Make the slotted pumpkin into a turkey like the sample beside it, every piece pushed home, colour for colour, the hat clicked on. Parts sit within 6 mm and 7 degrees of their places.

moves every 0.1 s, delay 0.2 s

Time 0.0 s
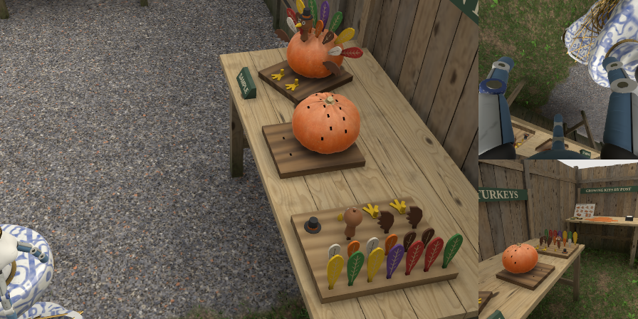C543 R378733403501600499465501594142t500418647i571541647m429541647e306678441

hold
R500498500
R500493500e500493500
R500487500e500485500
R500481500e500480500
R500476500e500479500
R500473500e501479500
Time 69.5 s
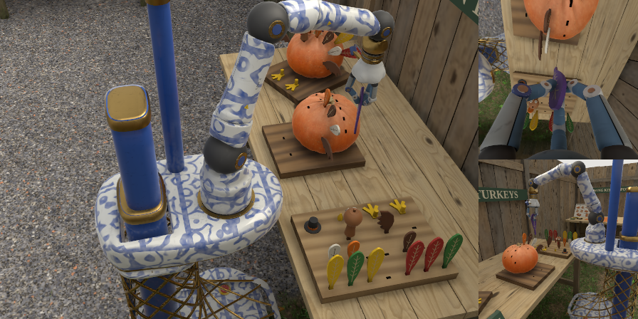C543 R587724556501600509599500488001t500489645i506505643m495505643e514645517

R493494551502486500500e507513524
R493497550502487500500
R493500548502489500500
R495504540502493500500
R495507530
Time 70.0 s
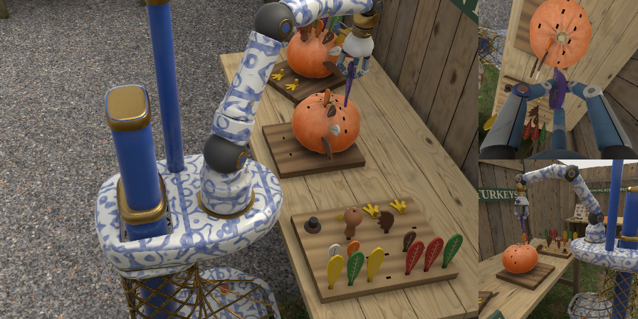C543 R582720583497599510599501516001t500489645i506505643m495505643e519652529

R497508518
R499508508
R500506502
R500503501
hold
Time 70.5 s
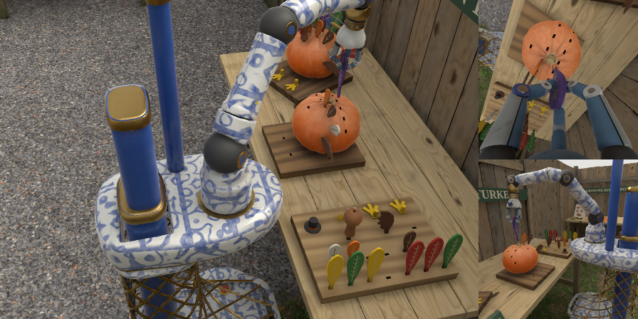C543 R580723598496599512598501522001t500489645i506505643m495505643e522658537

hold
hold
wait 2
R500502502
R500505505
R500506506
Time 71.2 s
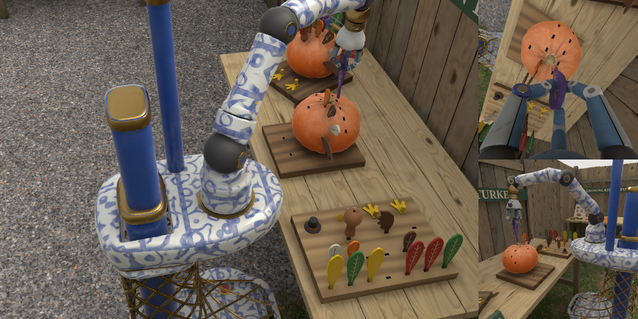C543 R580724598496599512598501522001t500489645i506505643m495505643e522659537

R500505506
R500505503
R500507501
R500507500
R500506500
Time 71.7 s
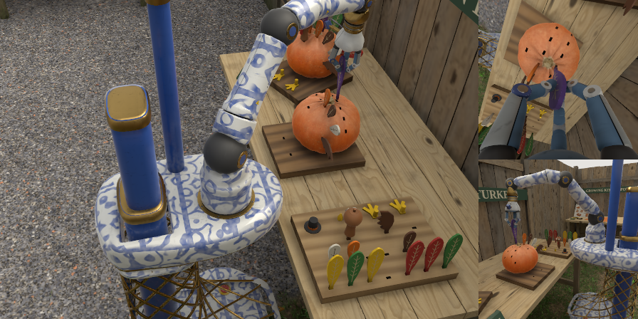C543 R580728601496599512598501522001t500489645i506505643m495505643e522660539

R500505500
R500504500
hold
hold
R500500499
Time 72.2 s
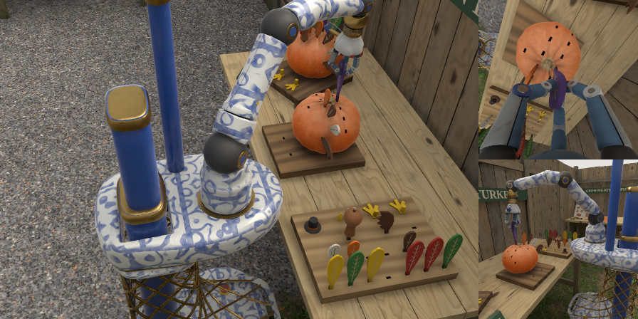C543 R580731601496599512598501522001t500489645i506505643m495505643e523661539

hold
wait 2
R500507500
R500513500
R500515500
R500514500
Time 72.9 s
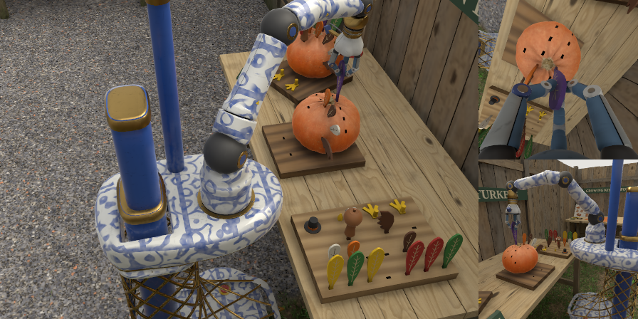C543 R580732601496599512598501522001t500489645i506505643m495505643e523661539

R500509500
hold
hold
hold
hold
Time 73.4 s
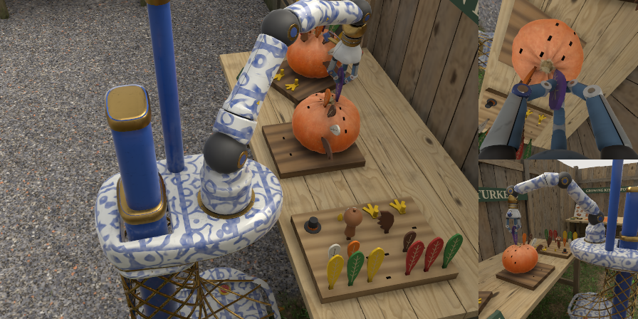C543 R580738601496599512598501522001t500489645i506505643m495505643e523662540

R500500500t500511495i489493493m511492493
R500501500t500499500i499500500m501500500
Ri501500500m499500500
Rt500499500i501501500m499501500
Rt500499499i501501499m499501499
R500499499t500498499i502501499m498501499
R500491499t500491500i509504501m491504501
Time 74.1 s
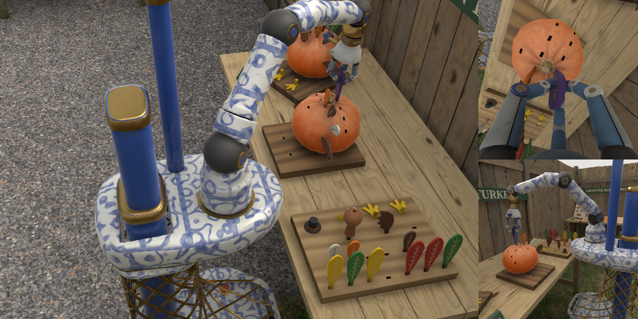C543 R580738601496599512598501522006t500487646i507507644m493507644e523662540

R500481499t500485500i515507502m485507502
R500473498t500488501i514506503m486506503
R501469498m490504502
R502471496i505502501
R504476492m497501500
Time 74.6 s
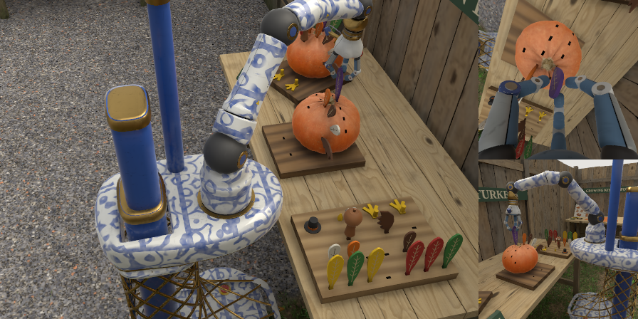C543 R580731600497599512598501522033t500473646i520513645m481512646e523660539

R508482480499503500500
R514487468499506500500
R518494458499509500500
R520499453499512500500e498489484
R521502452499514500500
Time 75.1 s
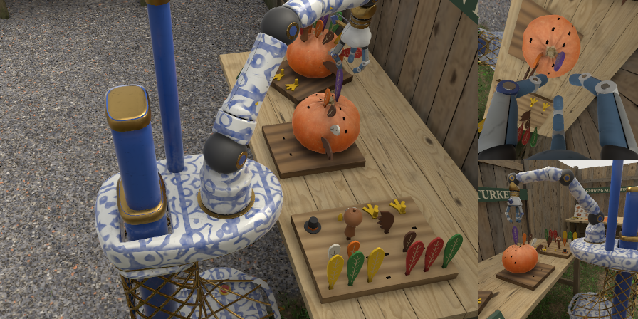C543 R584719592497599512598501518041t500472646i525514647m476514646e523657534

R521505452498515500500
R521507451498516500500
R521507451499516499500
R521508451499517499500
R521510452499518500500
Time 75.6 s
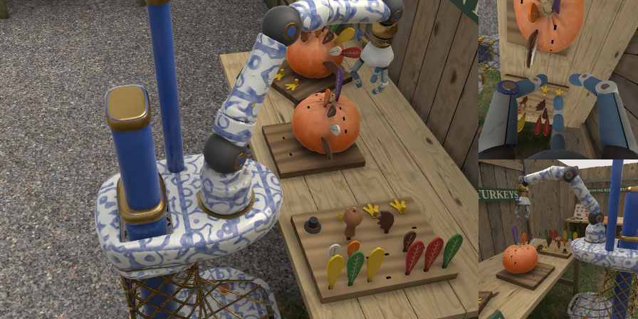C543 R596721565500599510600501491041t500472646i525515647m475514646e523652525

R520511454499518500500
R519511455499518499500
R519511455499518499500
R520511455499518499500
R520512456499518499500
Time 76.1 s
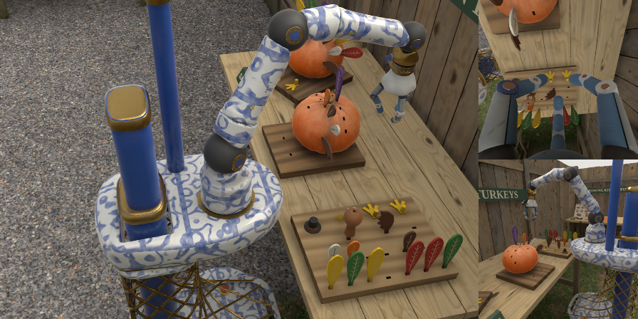C543 R607726539504600509591500459041t500472646i525515647m475514646e526651518

R519513456500519499500e514507497
R519514455500519498500
R520515455500518498500
R520515454500518499500
R521516454500517499500
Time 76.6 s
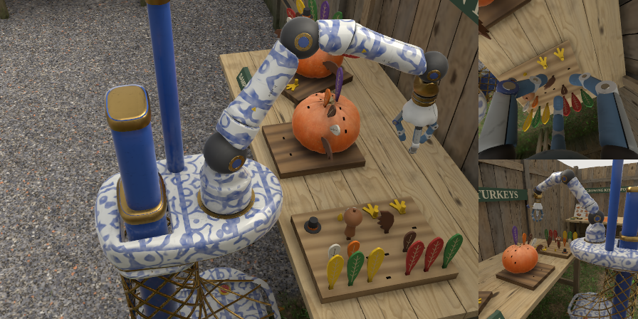C543 R618733514508599507571499429041t500472646i525515647m475514646e534655515

R521517454500517498500
R520518454501517498500
R519519455501515498500
R520520456500514498500
R520522457500513498500
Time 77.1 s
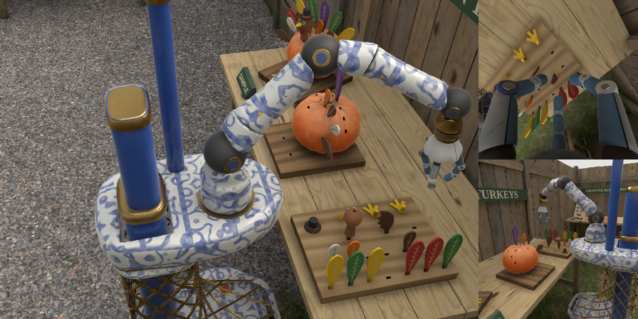C543 R630743489511599505544499410041t500472646i525515647m475514646e547663508

R519525459501512499500
R516525465501508499500
R512523474
R507518486500501499500
R504513494
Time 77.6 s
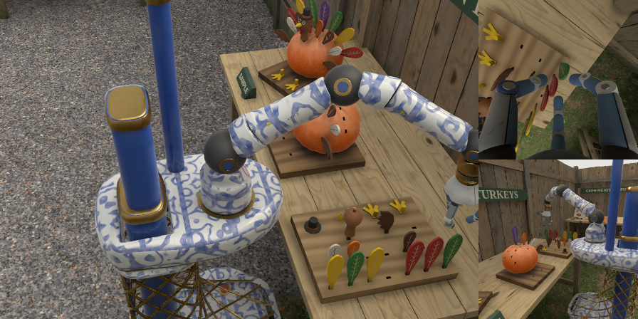C543 R640756466513599503522500403041t500472646i525515647m475514646e559676496

R502506498499500499500
hold
hold
hold
hold
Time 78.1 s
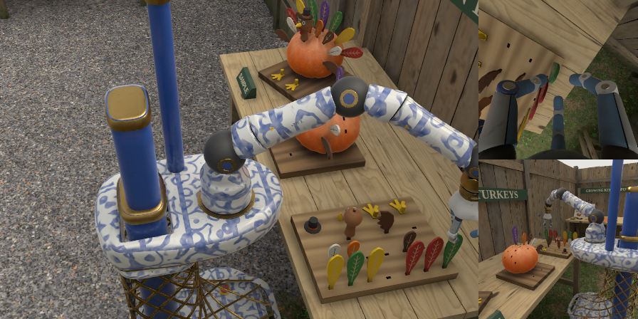C543 R642762462514599503521500402041t500472646i525515647m475514646e562680494

R499510501t500505500i495497500m504497500
R499521501t500511500i491494500m509494500
R500528501t500512500i490494500m510494500e507513503
R501529501t500512500i489494500m510494500
R501525501t500503500i497498500m503498500
